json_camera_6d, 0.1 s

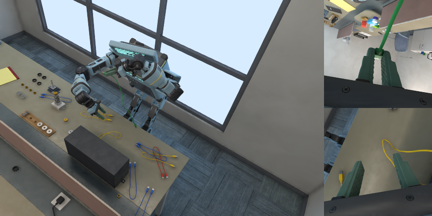R -424 50 1747, 53 59 61, -2 73 -68, 50. L -322 -208 1439, -91 25 34, -5 73 -68, 13. Base. Camera 1568, 12 -68 -72
{"right": {"position": [-0.424, 0.050, 1.747], "rotation": [0.846, -0.349, -0.403, -0.023, 0.731, -0.682], "gripper": 0.050}, "left": {"position": [-0.322, -0.208, 1.439], "rotation": [0.421, 0.636, 0.647, -0.052, 0.729, -0.683], "gripper": 0.013}, "base": [0.000, 0.000, 0.000]}

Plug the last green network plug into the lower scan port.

{"right": {"position": [-0.415, 0.054, 1.749], "rotation": [0.808, -0.358, -0.468, -0.077, 0.724, -0.686], "gripper": 0.050}, "left": {"position": [-0.361, -0.224, 1.443], "rotation": [0.401, 0.649, 0.647, -0.065, 0.725, -0.686], "gripper": 0.000}, "base": [0.000, 0.000, 0.000]}
